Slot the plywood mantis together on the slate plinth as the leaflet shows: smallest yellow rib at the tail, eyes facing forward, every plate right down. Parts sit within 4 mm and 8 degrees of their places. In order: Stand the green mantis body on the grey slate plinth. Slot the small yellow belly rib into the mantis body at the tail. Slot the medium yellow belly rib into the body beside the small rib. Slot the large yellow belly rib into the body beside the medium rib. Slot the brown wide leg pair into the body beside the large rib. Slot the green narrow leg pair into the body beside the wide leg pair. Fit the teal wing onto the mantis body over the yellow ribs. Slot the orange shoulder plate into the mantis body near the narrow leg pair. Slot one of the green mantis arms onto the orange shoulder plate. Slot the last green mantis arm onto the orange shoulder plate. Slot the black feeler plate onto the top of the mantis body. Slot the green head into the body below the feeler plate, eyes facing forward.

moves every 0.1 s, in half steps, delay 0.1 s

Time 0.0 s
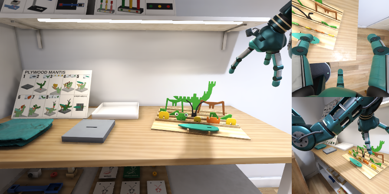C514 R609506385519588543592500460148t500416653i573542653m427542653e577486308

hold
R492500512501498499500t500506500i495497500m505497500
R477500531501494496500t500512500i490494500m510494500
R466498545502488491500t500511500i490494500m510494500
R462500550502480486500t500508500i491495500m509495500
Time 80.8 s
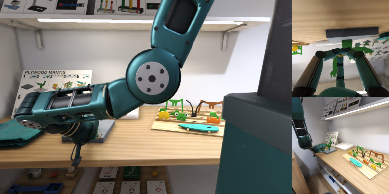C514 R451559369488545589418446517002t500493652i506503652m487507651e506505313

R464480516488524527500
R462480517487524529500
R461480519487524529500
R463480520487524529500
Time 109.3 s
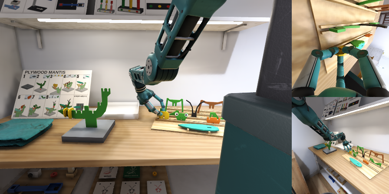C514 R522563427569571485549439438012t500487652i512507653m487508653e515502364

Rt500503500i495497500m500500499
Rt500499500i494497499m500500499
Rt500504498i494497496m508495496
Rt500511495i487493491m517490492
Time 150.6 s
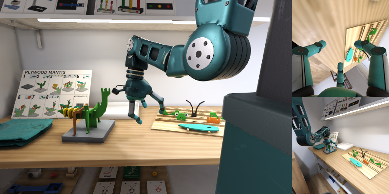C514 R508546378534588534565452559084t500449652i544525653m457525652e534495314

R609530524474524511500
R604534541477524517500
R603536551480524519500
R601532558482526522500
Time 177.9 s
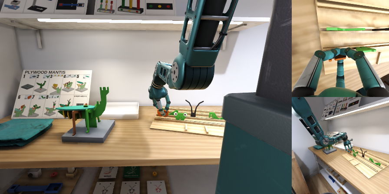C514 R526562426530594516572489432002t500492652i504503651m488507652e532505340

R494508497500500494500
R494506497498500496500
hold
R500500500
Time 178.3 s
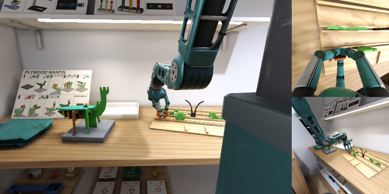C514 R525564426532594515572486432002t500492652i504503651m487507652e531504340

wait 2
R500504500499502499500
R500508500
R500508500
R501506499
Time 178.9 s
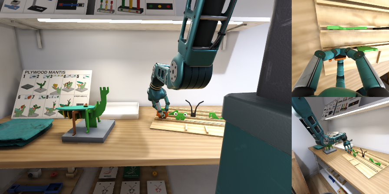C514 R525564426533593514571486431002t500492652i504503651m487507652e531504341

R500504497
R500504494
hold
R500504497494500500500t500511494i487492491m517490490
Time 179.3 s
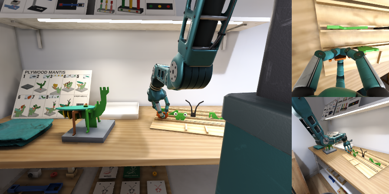C514 R525565425533593514571486431002t500492652i505503651m487507652e531504340

R500502503487500502500i488493492m516491491
R500502506479500505500
R502502507476500505500
R503502508476500505500m516491490
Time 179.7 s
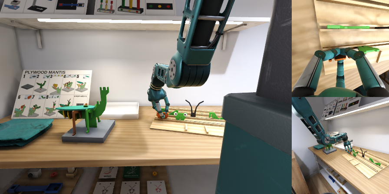C514 R525565426531595507572481433002t500492652i505503651m487507653e531502345

R503502508479500505500
R502502507482500505500
R502502507489500503500
R500502506493500502500
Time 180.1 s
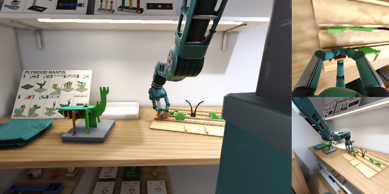C514 R526566427528596492572474436002t500492652i505503651m487507653e531497355

R500504503
R500504503
R500506500
R500506500
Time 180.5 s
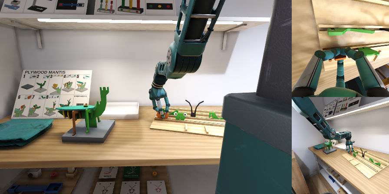C514 R526567427527596489572472437002t500492652i505503651m487507653e531495358

hold
hold
hold
Rt500508495i490494493m514492492
Rt500500498i499499497m506496495
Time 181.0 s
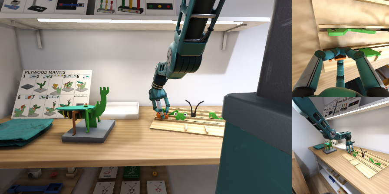C514 R526568427527596489572472437002t500493651i505503651m487507653e531495358

Rt500490501i510506501m497502499
Rt500487501i513508502m494503500
Rt500488502i514508503m494503501
Rt500489503i507504502
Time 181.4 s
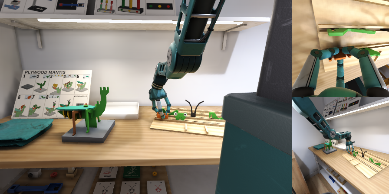C514 R526567427527596489573472437017t500485650i514508652m484509652e531495358

Rt500490503
Rt500495501m499500500
R499498501t500501500
R497494500500500497500m501500500
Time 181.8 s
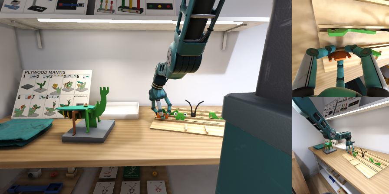C514 R526568427527596489572472437029t500476653i519511653m481511653e531495358

R494490500500502494500
R490490502501502490500t500501500
R483490504502502486500
R478490504501504482500
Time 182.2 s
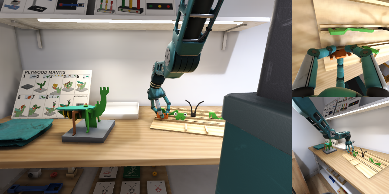C514 R525566428532594489570469436027t500478653i519511653m482511653e529495358

R476490505501504479500
R479490505499504480500
R483492504501502484500
R487492502501502487500
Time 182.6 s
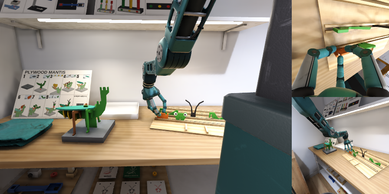C514 R520564429544589488564459434027t500478653i519511653m482511653e524492361

hold
R497498500
R500500500
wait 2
R500502497501498499500
R500506497
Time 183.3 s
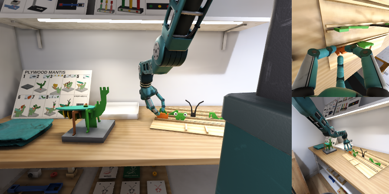C514 R519563429548587488561457434027t500478653i519511653m482511653e521490362

R503514497
R506518500
R506516500
R503512500
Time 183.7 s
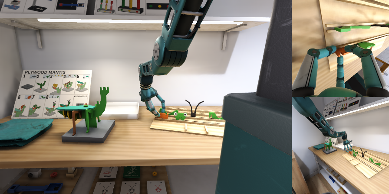C514 R520566428549587489562457434027t500478653i519511653m482511653e521490362

hold
hold
R500500500
Rt500506500i494497500m504497500
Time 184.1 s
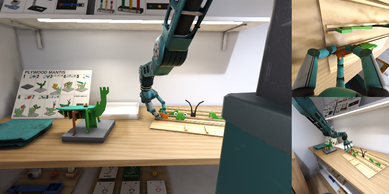C514 R520567428549587489562457434027t500478653i519511653m482511653e521490362

hold
Rt500506500i494497500m505497500
Rt500506499i494497499m505497499
Rt500506500i494497500m505497500
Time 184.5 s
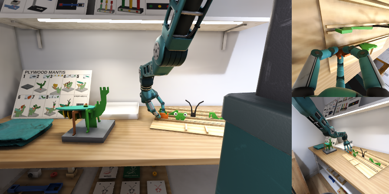C514 R520567428549587489562457434014t500485653i513508653m486508653e521490363

Rt500506500i494497500m504497500
Rt500507499i494497499m500500499
Rt500508499i494496499m500500499
R500498497t500506497i494497497m507496497
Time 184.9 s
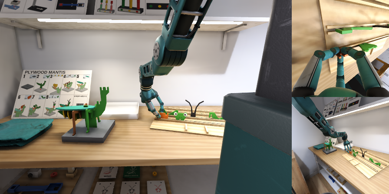C514 R520567429549587489562457434008t500489654i508505654m487508653e521490363

R500490497t500509494i489494492m514492493
R501478499t500514491i483490487m522487488
R501464501t500514492i482490487m522487487
R494456500499496499500
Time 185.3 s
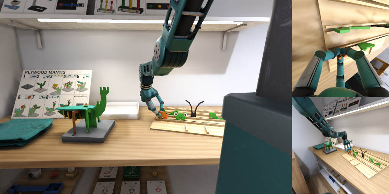C514 R520564428549587489562457434002t500493652i506503652m488507653e521491361

R484452494499492499500t500514492i482489487m522487486
R468450487497484500500
R450448486496474499500t500514491i481489486m523487484
R433448490494466500500t500515491i480488485m524486484
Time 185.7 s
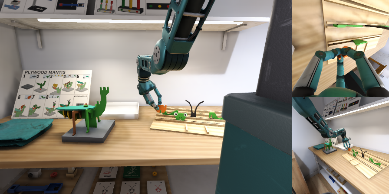C514 R516554427549587493567457440002t500493652i506503652m488507653e521493358

R427454490494462500500
R425460490494462500500
R425462490496462499500
R426464489496462499500
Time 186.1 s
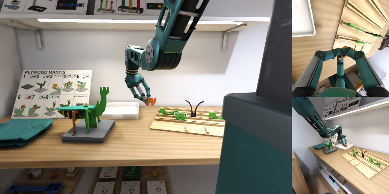C514 R501545425550586503580455462001t500493651i506503652m488507653e515493357

R424466485496460502500
R426466483496460502500
R427466482496460502500
R427466479497462500500
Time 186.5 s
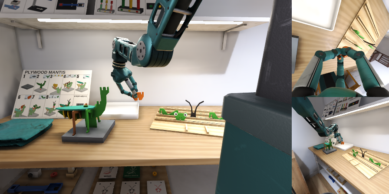C514 R485538422548587515588454487001t500493651i506503652m488507653e509491356

R427470476497462500500
R427468473499460501500
R428468472497460503500
R431470469499462501500
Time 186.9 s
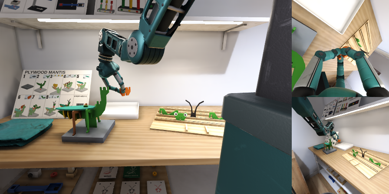C514 R470531418541587527588455513001t500493651i506503652m488507653e502489355

R432470467499462501500
R435472464499460501500
R436474460499460501500
R442476457499462501500
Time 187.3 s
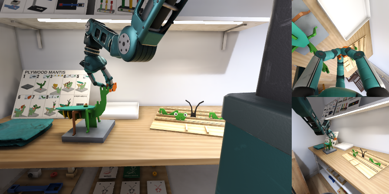C514 R455525411531588537581456538001t500493651i506503652m488507653e496487352

R446478456499462501500
R453484454499460501500
R458492451499460501500
R473504453500462503500
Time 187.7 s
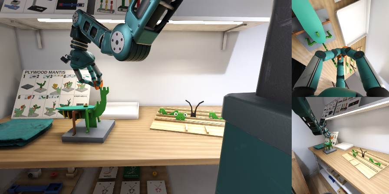C514 R444521402519588543568456559001t500493651i506503652m488507653e492486348

R490516455500466503500
R510528463499474501500
R526536475499482501500
R532536486
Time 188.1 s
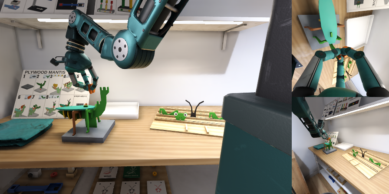C514 R442525393507588546554457573001t500493651i506503652m488507653e495491343

R528530493500496500500
R518518498
hold
hold
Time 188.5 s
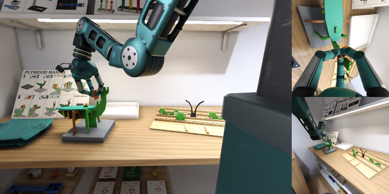C514 R447530392506588546551458575001t500493651i506503652m488507653e500496340

R500500500
hold
R501502499
R503502500499502499500
R504504498498504496500
R507504498498504493500
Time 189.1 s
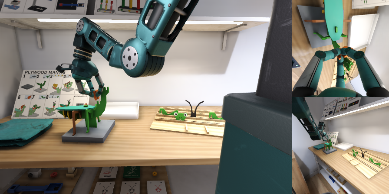C514 R448531392506589546552458574001t500493651i506503652m488507653e501496340

R507506498498502493500
R506504500497502494500
R504506498
R501512499
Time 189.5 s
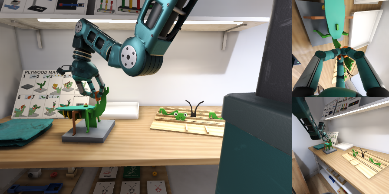C514 R449532392511589545551456574001t500493651i506503652m488507653e500495340

R501518499
R501518499
R501516499
R501512499
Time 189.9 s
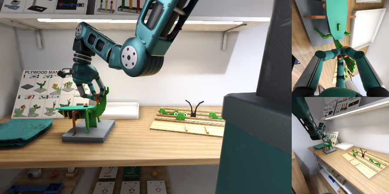C514 R449535391512589544551457574001t500493651i506503652m488507653e500496339

R501510499
R500510497503500500500
R500512494506500500500
R500512492507500498500
